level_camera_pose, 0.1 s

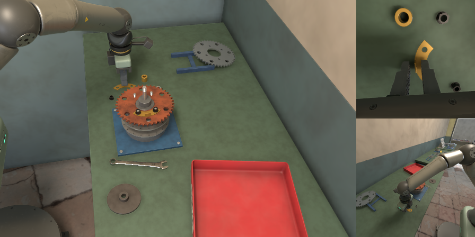R -151 757 890, 0 100 0, 22 0 -98, 16. Camera 777, 3 73 69, 100 -4 0
R462689473500600500522500402016

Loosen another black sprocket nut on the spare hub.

R463683472500600500519500402016
